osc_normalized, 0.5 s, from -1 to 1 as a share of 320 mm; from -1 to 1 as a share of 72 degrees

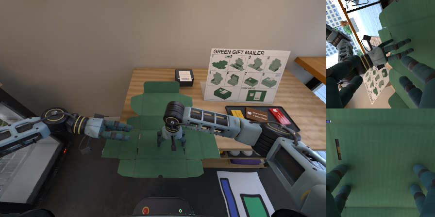R 392 -36 815, 0 1 -100, -3 100 1, 99, tips 19 -58 131, 19 57 132, -19 57 132, -19 -58 131. L 355 138 961, 0 -92 -39, 36 36 -86, 59, tips 19 38 131, 19 -38 131, -19 -37 131, -19 38 131. Base. Head 0 50. Camera 127 1 1379, 64 0 -77, 0 -100 0

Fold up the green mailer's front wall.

[0.000, 0.000, 0.000, 0.000, 0.000, 0.000, -0.75, 0.000, 0.000, 0.000, 0.000, 0.000, 0.000, 0.000, 0.000, 0.000, 0.000, 0.000, 0.000, -0.348, -0.083, -0.195, -0.049, 0.204, 0.154, -0.07, 0.000, 0.000, 0.000, 0.000, 0.000, 0.000, 0.000, 0.000, 0.000, 0.000, 0.000, 0.000, 0.000, 0.000, 0.000, 0.000, 0.000]
